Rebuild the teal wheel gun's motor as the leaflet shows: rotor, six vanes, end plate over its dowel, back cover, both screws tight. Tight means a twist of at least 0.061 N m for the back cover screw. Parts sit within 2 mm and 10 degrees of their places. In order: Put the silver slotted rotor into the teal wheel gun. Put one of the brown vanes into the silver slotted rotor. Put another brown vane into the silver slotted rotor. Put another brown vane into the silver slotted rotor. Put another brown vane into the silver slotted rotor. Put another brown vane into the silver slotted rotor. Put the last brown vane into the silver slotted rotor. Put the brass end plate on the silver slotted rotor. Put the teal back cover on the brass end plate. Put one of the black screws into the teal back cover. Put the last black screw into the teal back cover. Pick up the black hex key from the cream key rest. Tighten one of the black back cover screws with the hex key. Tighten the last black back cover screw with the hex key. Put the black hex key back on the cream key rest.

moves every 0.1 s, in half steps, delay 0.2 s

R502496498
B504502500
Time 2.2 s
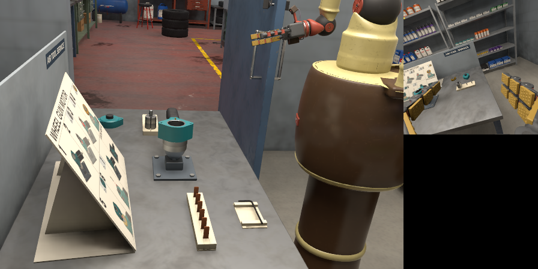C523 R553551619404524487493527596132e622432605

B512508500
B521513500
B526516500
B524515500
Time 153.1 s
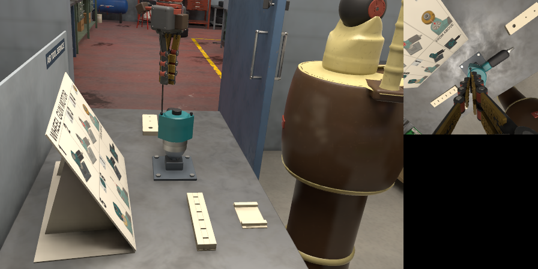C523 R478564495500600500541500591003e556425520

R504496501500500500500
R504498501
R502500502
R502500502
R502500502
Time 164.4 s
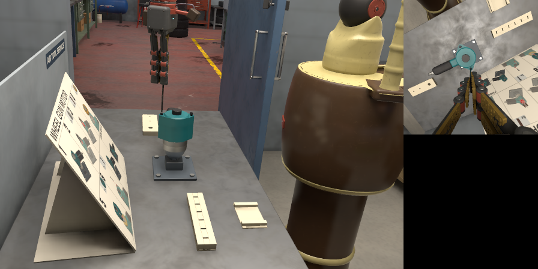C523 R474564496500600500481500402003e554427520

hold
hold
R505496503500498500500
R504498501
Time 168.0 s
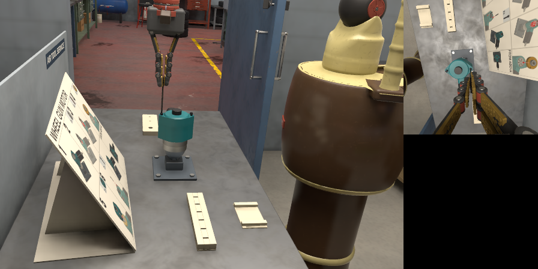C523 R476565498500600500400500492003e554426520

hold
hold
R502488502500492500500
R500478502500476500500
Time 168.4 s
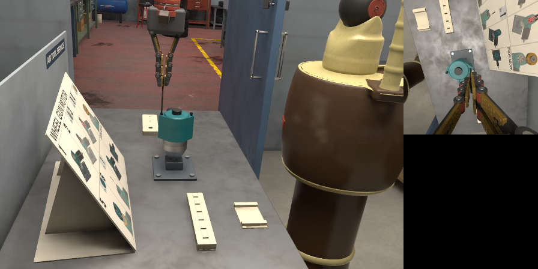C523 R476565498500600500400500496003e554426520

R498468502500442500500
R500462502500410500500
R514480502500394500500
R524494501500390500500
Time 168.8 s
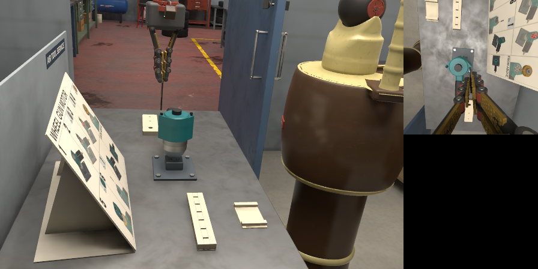C523 R475561498500600500406500466003e555425521

R535500501502390500500
R545498502502392500500
R553498503502392498500
R557496504500392498500
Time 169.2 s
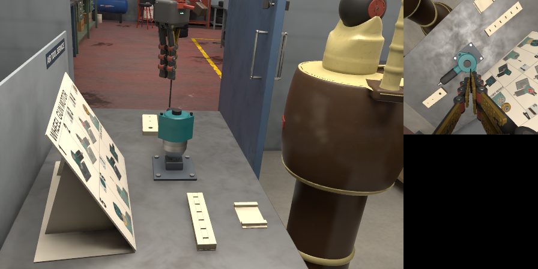C523 R481560497500600500461500408003e559423521

R553496503500392498500
R545498502500392500500
R532498499502390500500
R522498499502390500500
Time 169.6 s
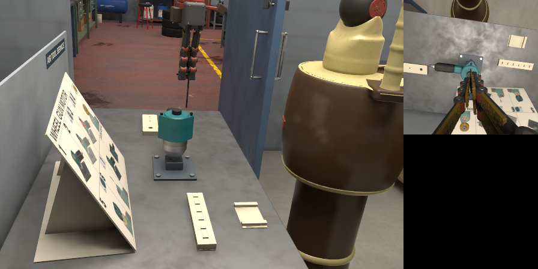C523 R492560498500600500540500408003e566419522

R514496498500392500500
R510496501500392500500
R510496503500392500500
R510496503500392500500
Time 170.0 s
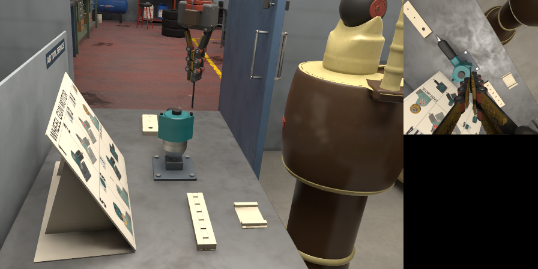C523 R496560497500600500594500467003e569418522

R510496503500392500500
R509498505502390500500
R507506507502390502500
R507514507500398502500
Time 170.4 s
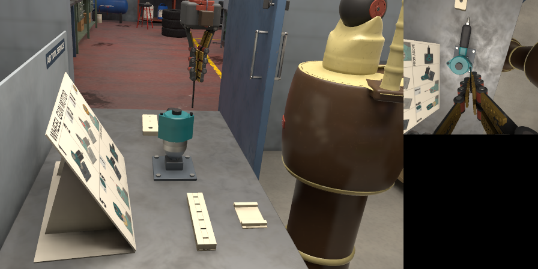C523 R498560497500600500589500546003e570417522

R505510505500438500500
R503504504500478500500
R502498502
hold
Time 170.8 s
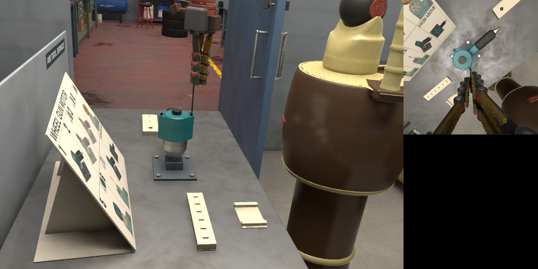C523 R498563498500600500548500588003e569418522

hold
hold
R502498502
R500500502
R502502502
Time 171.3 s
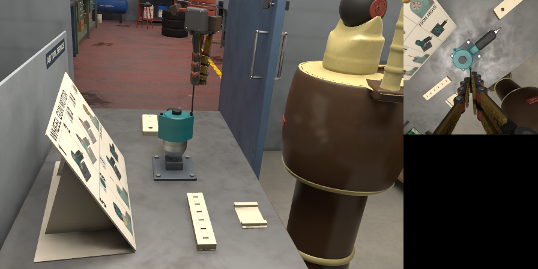C523 R498563498500600500548500588003e569418522

R502502502498498500500
hold
R502500502500500500500
hold
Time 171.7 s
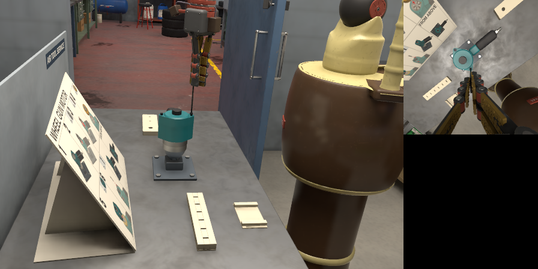C523 R498564498500600500547500588003e569418522

hold
hold
R502498500498548500500
R500498498498596500500
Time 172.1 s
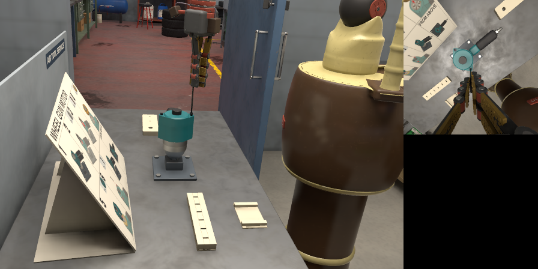C523 R498564498500600500547500588003e568419522

R498498498498614500500
R496498499500616500500
R496498501500616498500
R496498503498616500500
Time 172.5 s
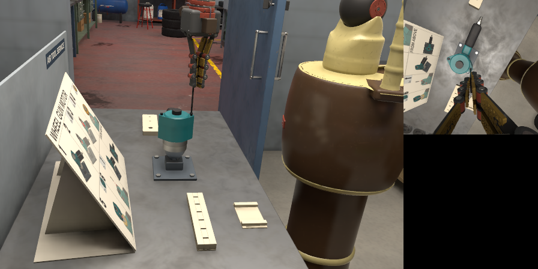C523 R497564497500600500587500549003e568419522

R497498505498616500500
R497498505498616500500
R497498506500616500500
R499498508500616500500
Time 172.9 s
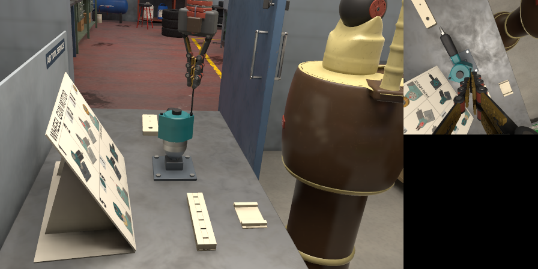C523 R496564497500600500593500464003e567419521

R499498508498616500500
R501498510498616500500
R503498510500616500500
R505498509500614500500
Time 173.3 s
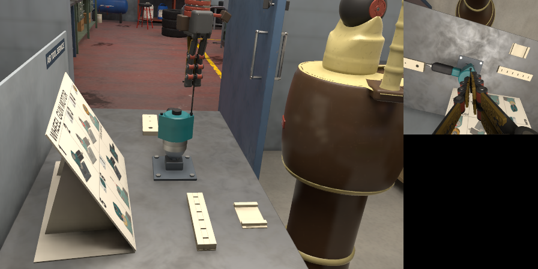C523 R495564498500600500522500403003e566420522

R505498507500614498500
R507498507498616498500
R509498507498616500500
R511498505498616500500
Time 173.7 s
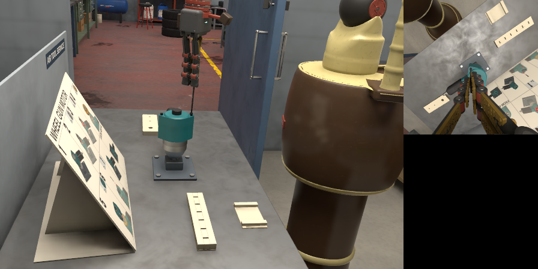C523 R495564500500600500440500420003e567419523

R510498503498616498500
R510498503498616498500
R510498501498616498500
R510498499498616500500
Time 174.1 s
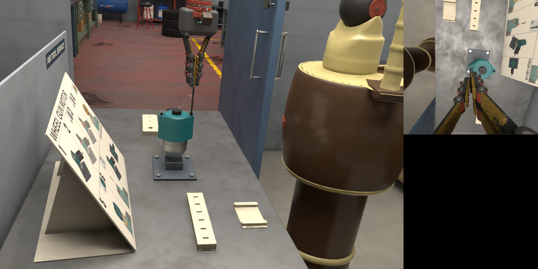C523 R496564501500600500400500494003e568419523

R508498497500616500500
R508498497500606500500
R504492499
R503488504498496500500
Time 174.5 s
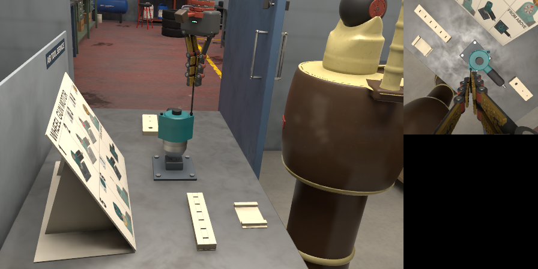C523 R498564500500600500431500572003e568419523

R501486506498440498500
R499490506500402500500
R495496505500386500500
R494498503500384500500
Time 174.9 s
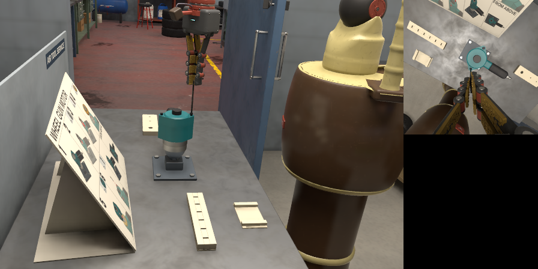C523 R498563500500600500427500569003e569418523

R494496501500384500500
R496496501502384502500
R498496500500384502500
R498498498500384500500
